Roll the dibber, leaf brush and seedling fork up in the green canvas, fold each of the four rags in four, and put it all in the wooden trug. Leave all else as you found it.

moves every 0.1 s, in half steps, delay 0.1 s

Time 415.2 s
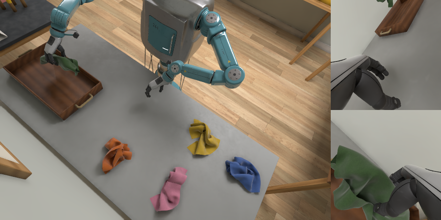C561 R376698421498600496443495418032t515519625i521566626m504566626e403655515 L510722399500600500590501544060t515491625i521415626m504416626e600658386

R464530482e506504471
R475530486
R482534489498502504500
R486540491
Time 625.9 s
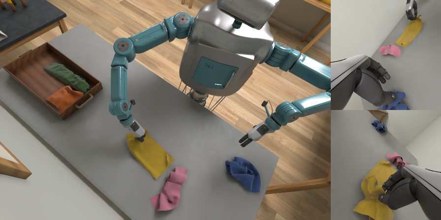C561 R492728332499600500576501435000t516543622i521557624m504556624e470658413 L621694322501600500578499562034t515477625i521428626m504429625e707632361

hold
hold
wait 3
R498510497
R492520493
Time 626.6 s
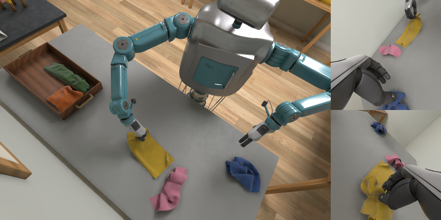C561 R492726332500600500576500435000t516543622i521557624m504556624e470657413 L621694322501600500578499562034t515477625i521428626m504429625e707632361

R488528491e509510486
R486530491499502498500e510512487
R484534492e512516486
R482536493500500500500
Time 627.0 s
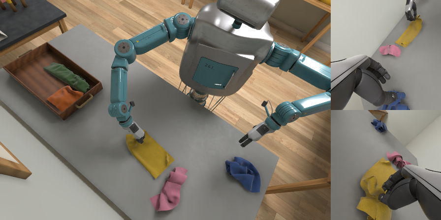C561 R490731330500600500576500434000t516543622i521557624m504556624e471659411 L621694322501600500578499562034t515477625i521428626m504429625e707632361

R481536494500498500500
R481530494
R483528498498498501500
R484522499
